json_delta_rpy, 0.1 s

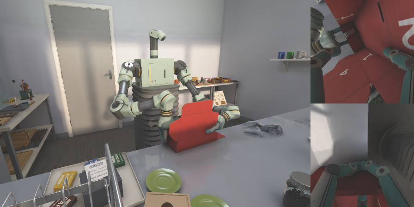R 490 -140 803, 0 -1 -100, -85 52 0, 3, tips 0 -10 143, 4 -2 145, -13 7 141. L 552 58 847, 2 -95 -30, -10 30 -95, 100, tips 0 58 146, 50 -29 147, -50 -29 147. Base. Camera 1174 -491 1238, -88 38 -27, 40 92 -2

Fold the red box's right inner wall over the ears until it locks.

{"right": {"grip": 0.12, "thumb": {"thumb_x": 0.0, "thumb_y": -8.0, "thumb_z": 5.9}, "index": {"index_x": 9.0, "index_y": 5.1, "index_z": 15.0}, "middle": {"middle_x": -6.6, "middle_y": 4.0, "middle_z": 7.2}}, "left": {"grip": 0.81}}
